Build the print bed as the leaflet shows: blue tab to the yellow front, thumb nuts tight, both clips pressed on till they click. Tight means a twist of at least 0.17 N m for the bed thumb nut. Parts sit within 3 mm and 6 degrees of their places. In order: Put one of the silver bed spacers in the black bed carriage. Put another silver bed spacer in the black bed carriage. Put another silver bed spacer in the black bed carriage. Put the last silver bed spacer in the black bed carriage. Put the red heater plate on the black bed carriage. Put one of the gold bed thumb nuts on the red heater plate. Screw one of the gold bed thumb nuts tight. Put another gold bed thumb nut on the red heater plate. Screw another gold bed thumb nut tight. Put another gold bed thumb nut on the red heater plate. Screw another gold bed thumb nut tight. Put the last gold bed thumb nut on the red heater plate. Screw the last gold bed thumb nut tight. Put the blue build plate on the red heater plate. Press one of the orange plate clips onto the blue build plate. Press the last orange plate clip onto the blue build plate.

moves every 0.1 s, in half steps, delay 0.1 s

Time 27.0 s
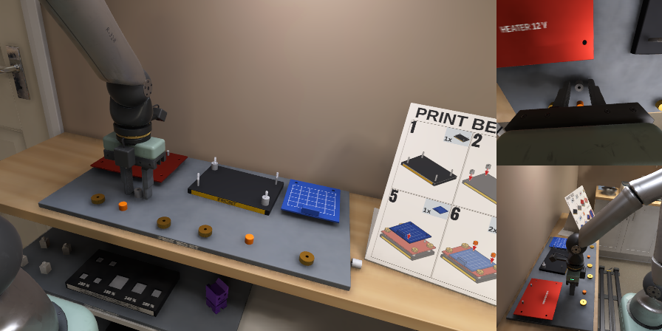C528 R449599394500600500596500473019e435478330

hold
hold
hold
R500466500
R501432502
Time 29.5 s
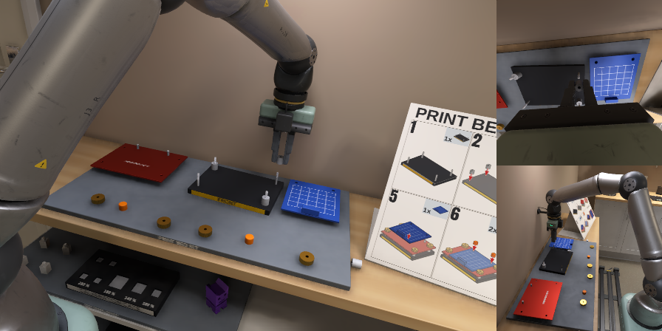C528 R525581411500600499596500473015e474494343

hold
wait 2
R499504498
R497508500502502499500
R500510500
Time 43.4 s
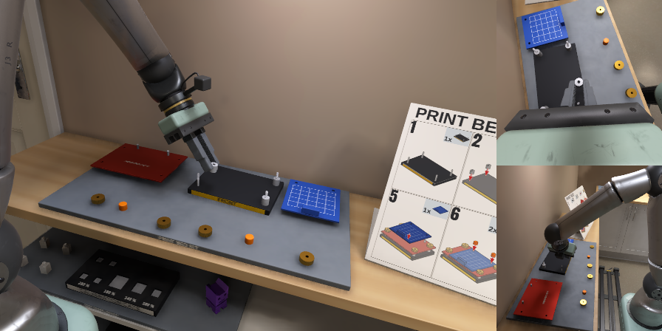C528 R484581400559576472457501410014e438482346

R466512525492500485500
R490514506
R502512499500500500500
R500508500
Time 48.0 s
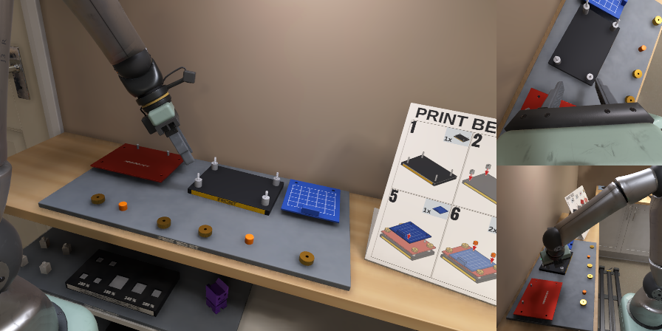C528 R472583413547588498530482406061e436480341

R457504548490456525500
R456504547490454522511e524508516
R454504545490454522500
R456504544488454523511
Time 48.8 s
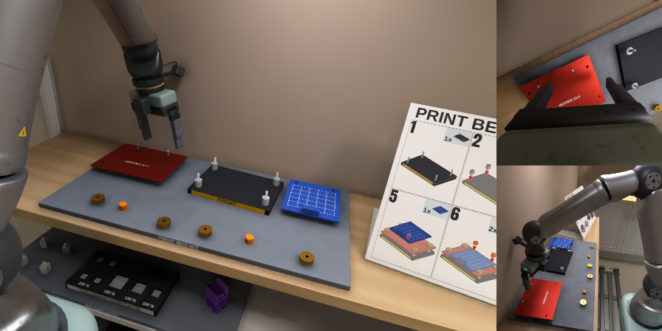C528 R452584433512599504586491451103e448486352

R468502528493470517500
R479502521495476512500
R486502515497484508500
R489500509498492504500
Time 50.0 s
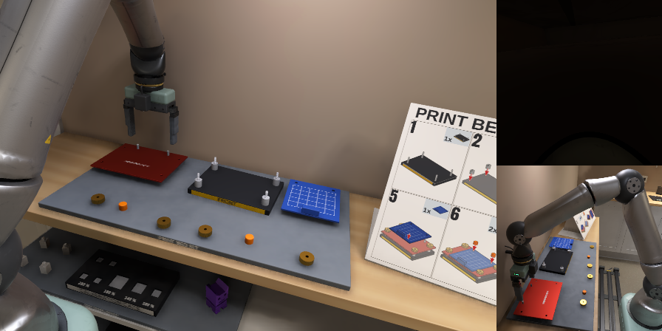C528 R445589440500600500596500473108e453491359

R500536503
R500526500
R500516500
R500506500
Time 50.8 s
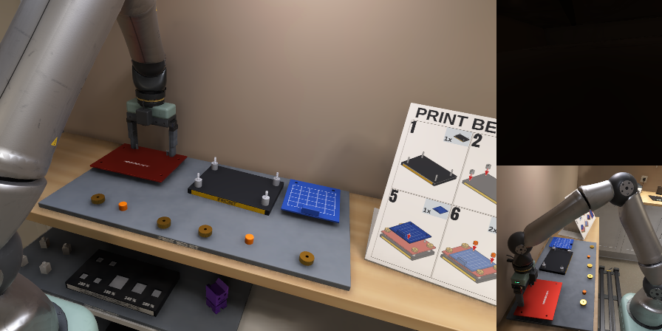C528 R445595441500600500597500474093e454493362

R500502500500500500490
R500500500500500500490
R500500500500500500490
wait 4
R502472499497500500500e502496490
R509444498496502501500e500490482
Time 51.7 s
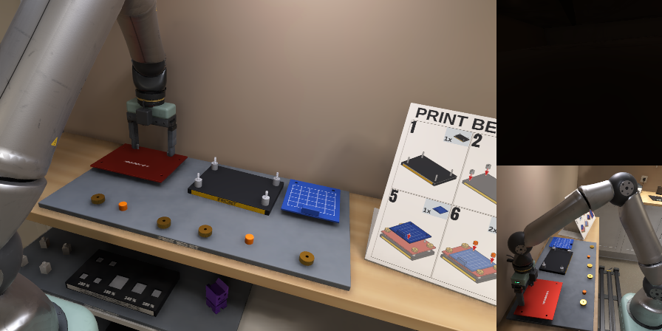C528 R446595440500600500597500474093e455493361

R533442490496502501500e505488475
R561458481496502501500
R585476473
R594492468500504500500
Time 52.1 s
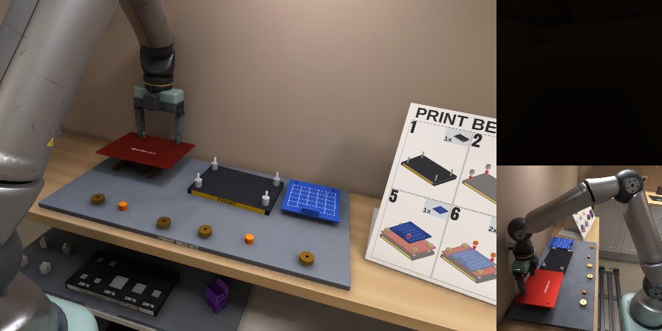C528 R455584438499600498596500473093e457490355

R597500468500504500500
R597498468497504500500
R600498469497504500500
R600498469500504500500e535508480
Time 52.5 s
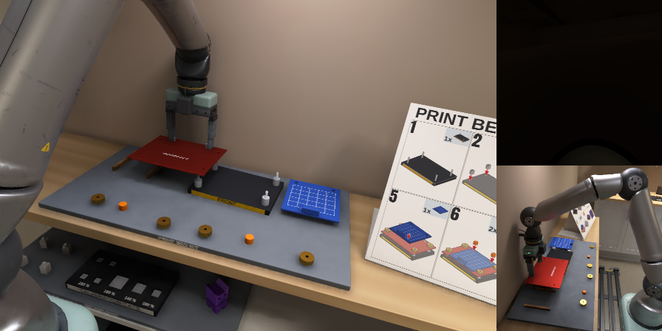C528 R477584431499600497595500470093e462490350

R597498468500504500500
R594500468
R583500473499502498500
R568498478499504498500
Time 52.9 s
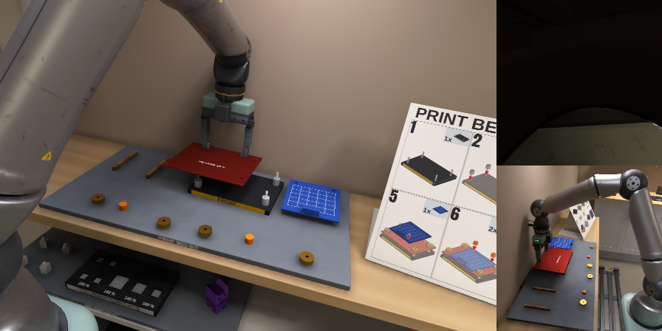C528 R498584424499600498595500468093e469493346

R545498485
R525498492
R510498496
R504498499498500501500
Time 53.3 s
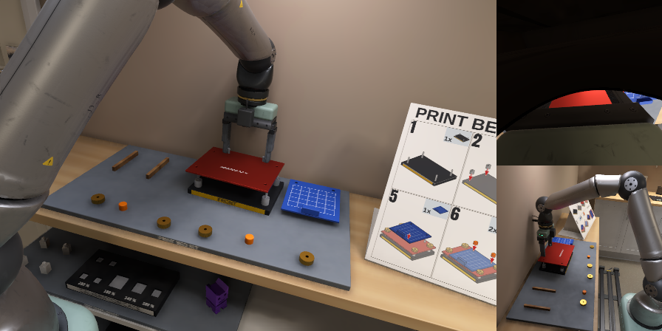C528 R507584421499600498594500467093e471494345

hold
hold
hold
hold
hold
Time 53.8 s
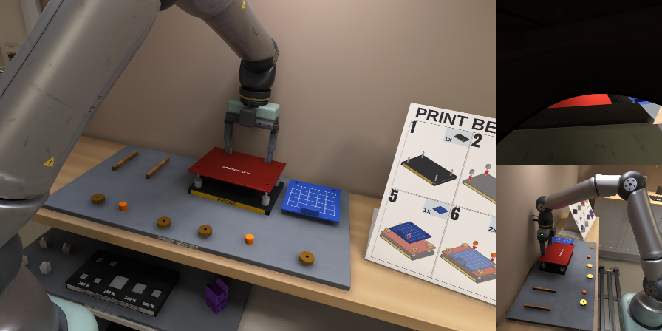C528 R507584421499600497594500467093e472494345

R500502500
R500506500
R500508500
R500508500500498500500
R500510500
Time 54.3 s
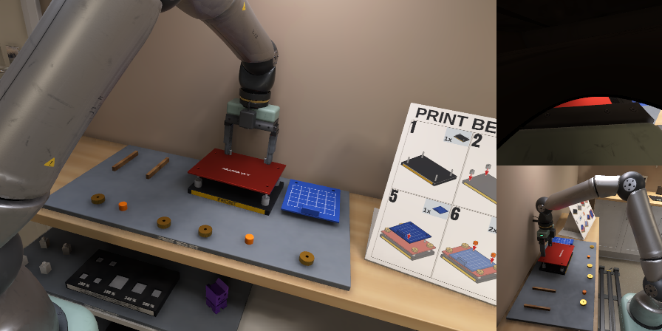C528 R507586421499600498594500467093e472494346

R500510500
R500510500
R500508500
R500508500
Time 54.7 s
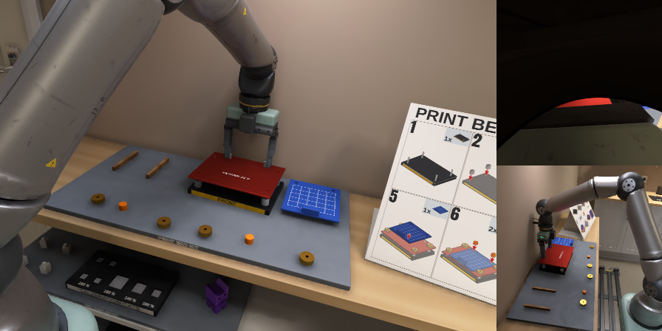C528 R507588421499600498595500468093e473495346

R499510498
R499510498
R500508500
R500506500
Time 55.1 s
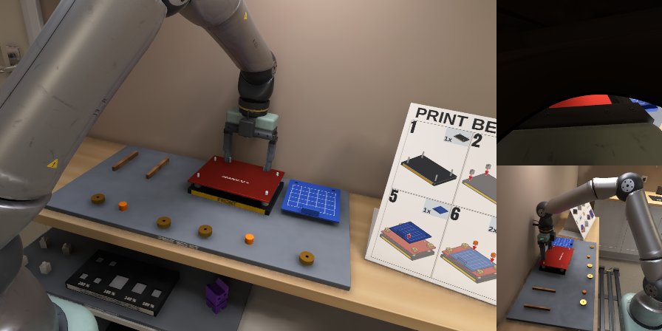C528 R507590421499600498595500468093e474495347

hold
hold
R500502500499500498517
hold
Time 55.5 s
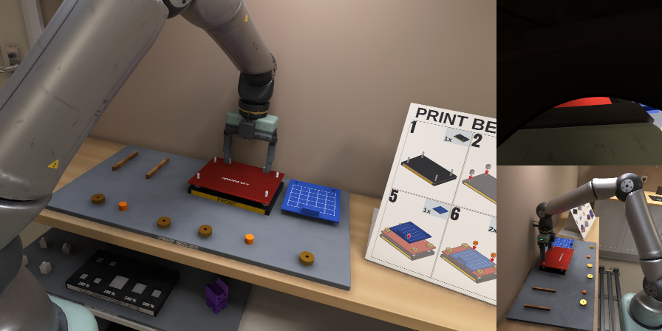C528 R507591421499600498595500468105e474496347

hold
R502502499500500500500
hold
hold
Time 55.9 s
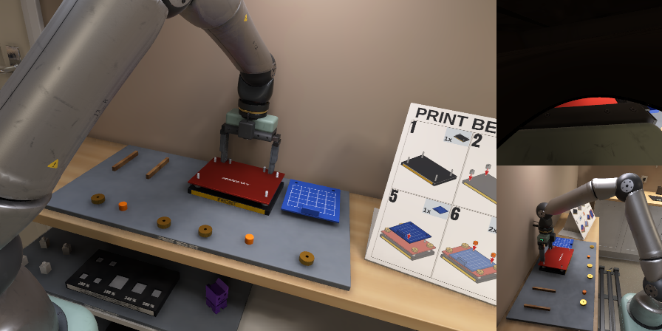C528 R507591421499600498595500468110e474495347

hold
R495476494500484500500
R487454482500468500487e487480469
R470462460500464500500e475470453
R455486439500464500477
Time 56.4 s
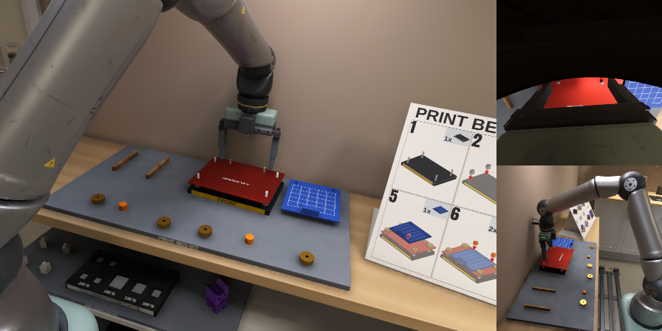C528 R505585418500600498598500483097e470491341

R444498427501462502500
R441502424501462502489
R442504421500464500500
R439502421500464500488
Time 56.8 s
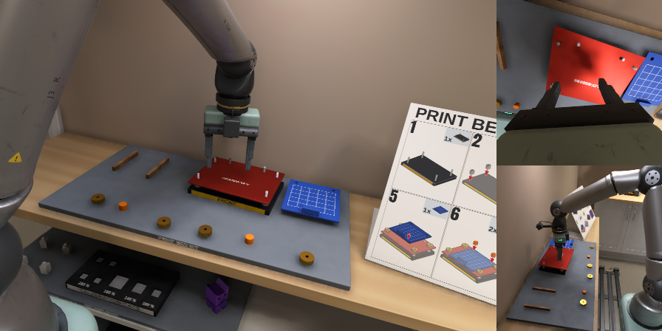C528 R493585402500600499599500511074e456482329

R440502422501464502500
R440502422501464502489
R441502424500464500500
R445504428498464501493
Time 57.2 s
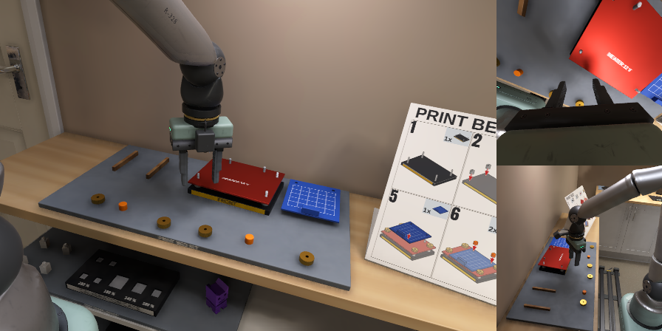C528 R479585385500600500593500538051e431477323

R455504439498470501500
R464502449500476500500
R474500467500484500500
R486500481498490501500
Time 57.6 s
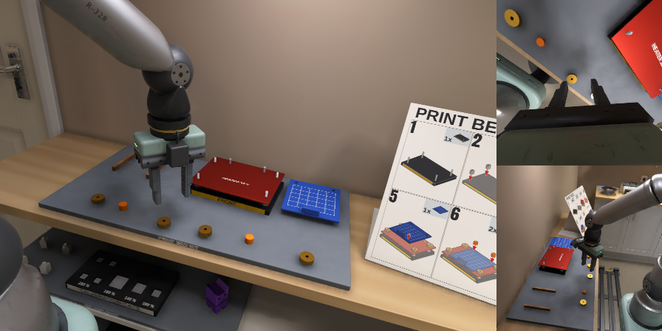C528 R470586372501600500583499556044e412477322

R495500491
R497500497500498500497
R500500500500500500500
R500500500
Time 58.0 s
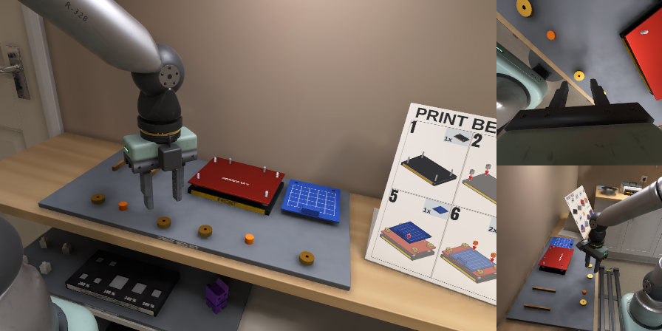C528 R468586370500600500581500559041e411478321

hold
hold
R500522500
R500544500
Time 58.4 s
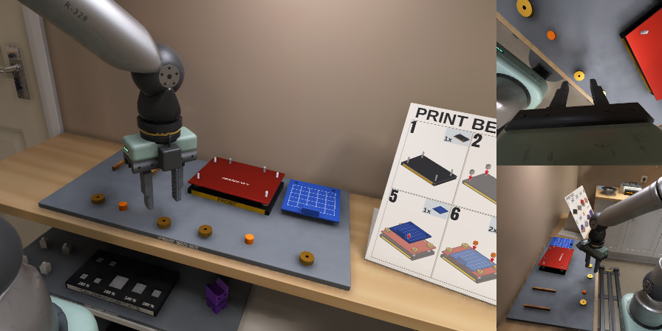C528 R468586371500600500581500559041e412477322

R500552500
R500546500
R500534500
R500520500
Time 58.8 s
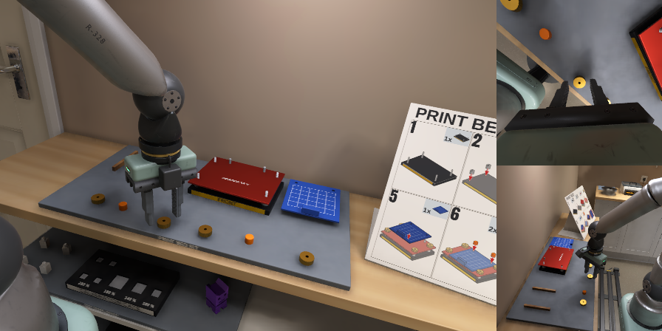C528 R468597370500600500581500559041e424477323

R498510501
hold
hold
R500498500501500502460
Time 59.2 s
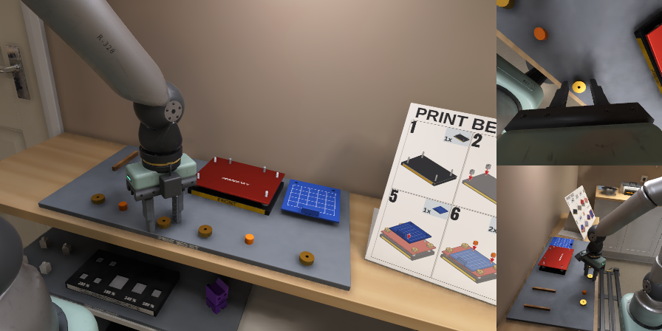C528 R468599371500600500581500559041e425477323

hold
R500500500500500500500
hold
hold
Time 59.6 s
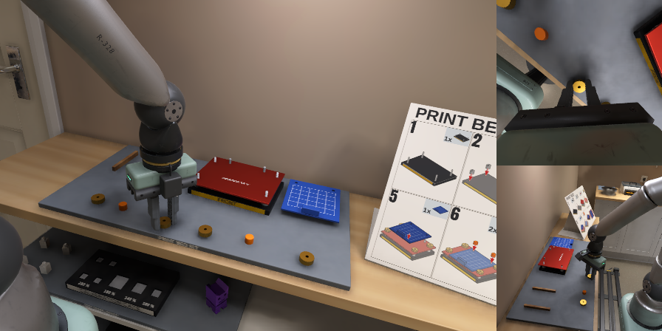C528 R468599371500600500581500559022e425477323

hold
R502466499500480500500
R500432500500460500500e418504497
R500418506500452500500e418506494
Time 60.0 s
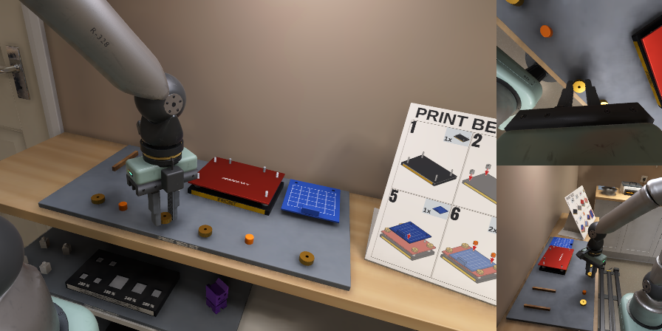C528 R468591371500600500571500570022e416477322

R506424516500448500500
R517440541500444500500
R528458571500444500500
R536478590500448500500
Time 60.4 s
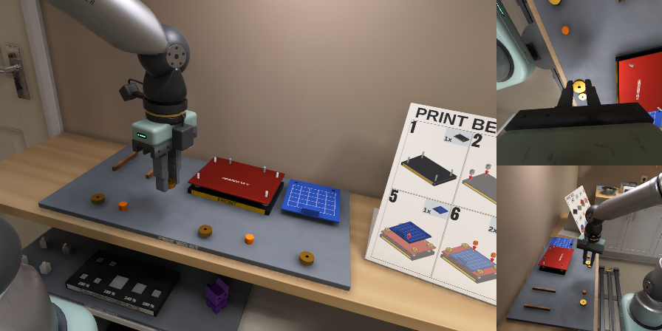C528 R472578380500600500537500593022e417477321

R536492596500452500500
R536498596500456500500
R534502587502460499500
R519508558502474499500
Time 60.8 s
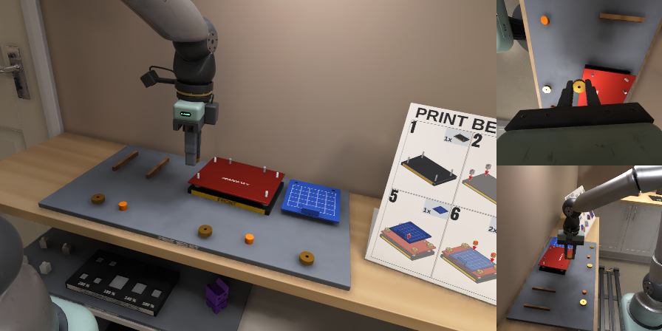C528 R480577400500600499503501600022e444479327

R501514526502490499500
R495512507e514502501
R498508501
hold
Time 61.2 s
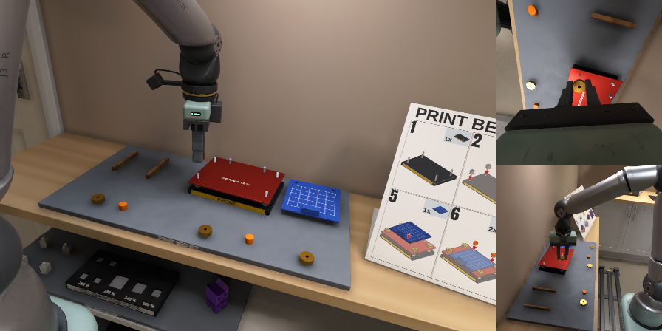C528 R480579403501600500498500600022e449480329

hold
hold
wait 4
R499502498500498500500
R499506498
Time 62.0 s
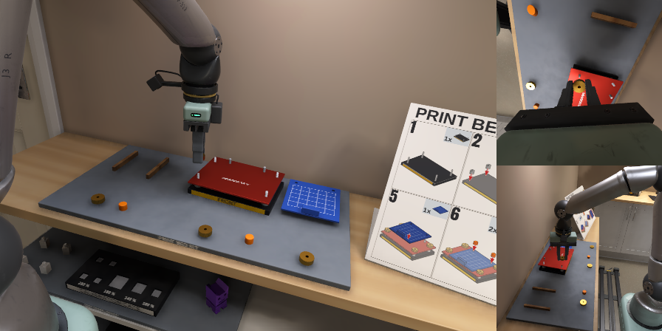C528 R480579403500600500498500600022e449480329

R500510500
R501512502500500503500
R500510500
R500510500500500500500
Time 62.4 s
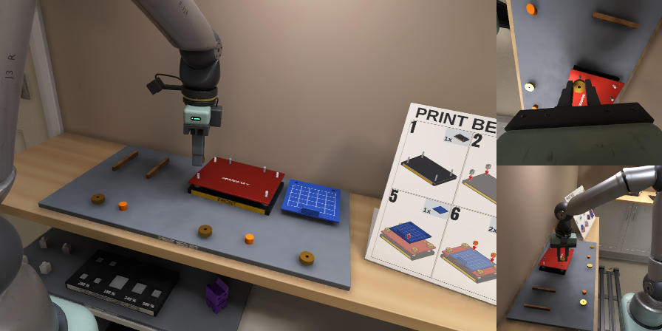C528 R480582403499600500498500600022e450481329

R498510501
R500512500
R500510500
R500510500
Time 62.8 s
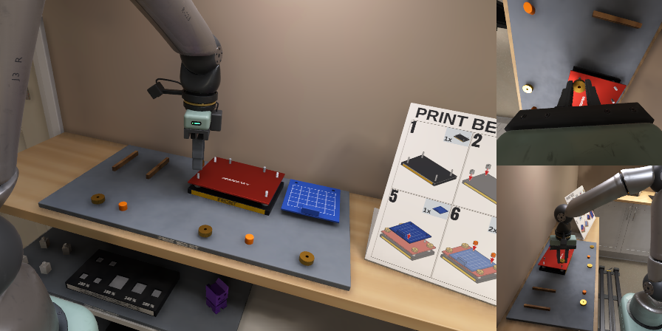C528 R480584403500600500498500600022e452481330

R500510500
R500510500
R500510500
R500512500
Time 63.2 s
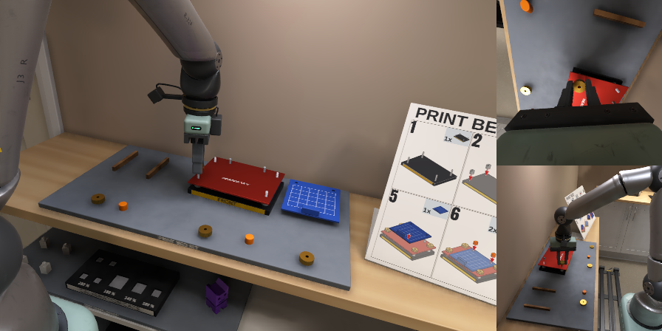C528 R480586403500600500498500600022e453481330

R500512500
R500510500
R500510500
R500510500
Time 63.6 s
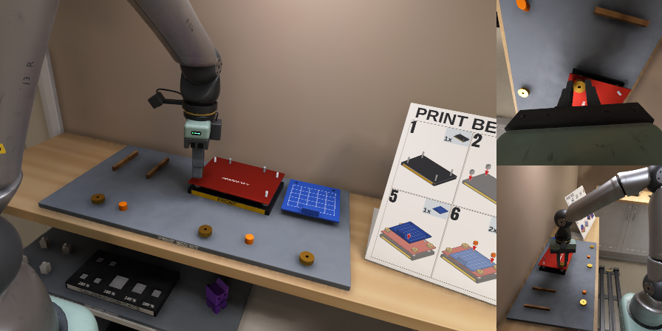C528 R480589403500600500498500600022e454482331

R500508500
R500500500
hold
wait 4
R500500500500546500500
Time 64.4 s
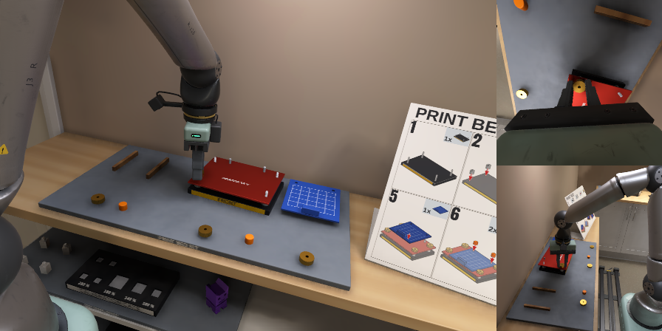C528 R480590403500600500498500600022e455482331

R500500500500590500500
R500500500500606500500
R500500500500606500500
R500500500499606498500
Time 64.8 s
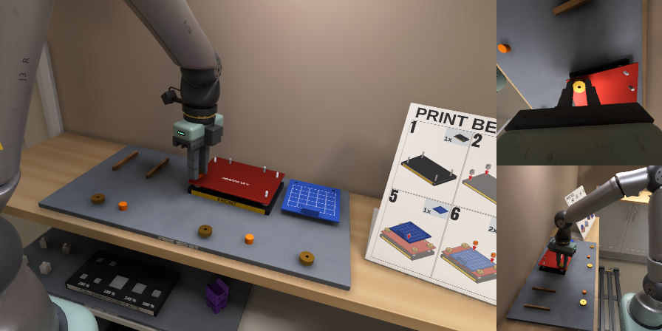C528 R480590404500600500566500575022e451481333

R500500500499608498500
R502500499500608500500
R502500499498608501500
R502500499498608501500
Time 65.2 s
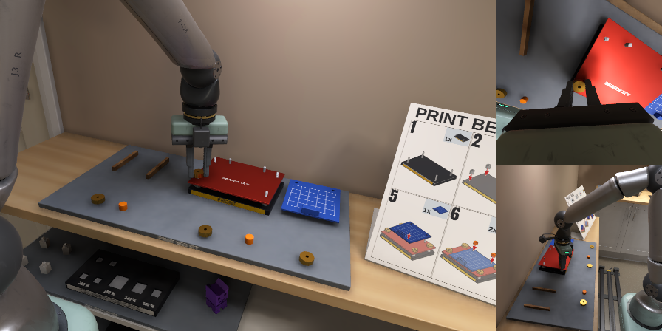C528 R480590404500600500600500503022e448481335

R502500499500606500500
R502500499500606500500
R502500499498608501500e497500503
R502500499498608501500
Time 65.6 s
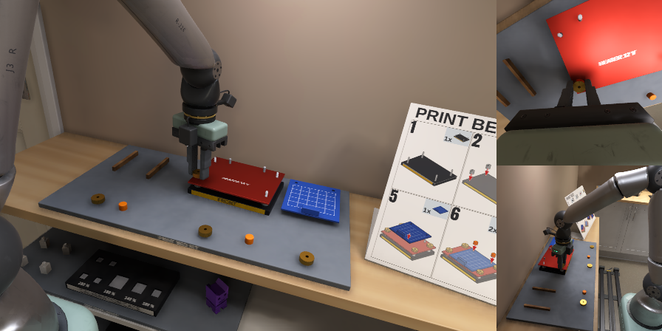C528 R480590404500600500570500429022e446481336

R500500497500608500500
R500500497500608500500
R500500497498606501500
R500500497500606500500
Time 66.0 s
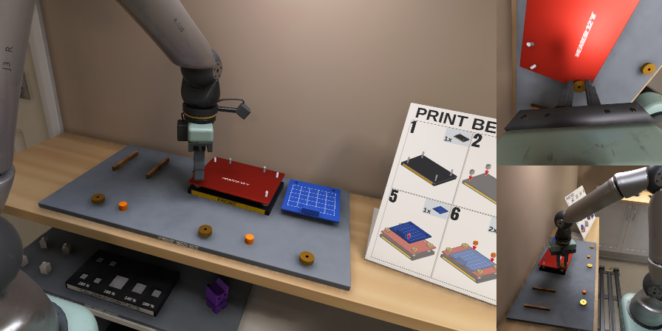C528 R480590403500600500496500400022e444481337

R500500497500608500500
R500500497498608501500
R499500498498592501512
R499500498500516500500
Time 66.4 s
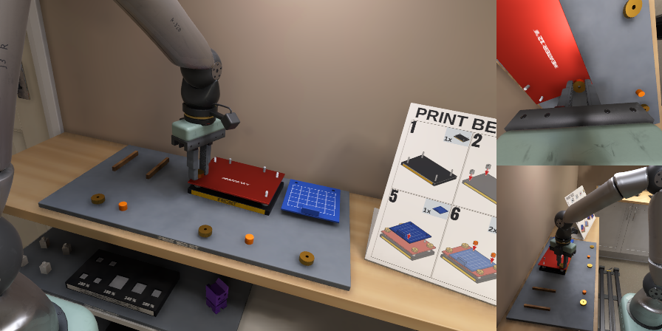C528 R480590403500600500427500431027e442480338

R500500500500434500500
R500498500500396500500e513500494
R500498500500390500500
R500500500500390500500
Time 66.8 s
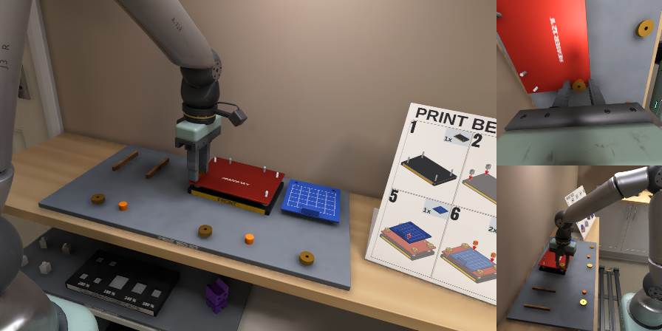C528 R480589403500600500483500401034e444480337

R498500501500390500500
R500500500500390500500
R500500500500406500478
R500500500500484500500
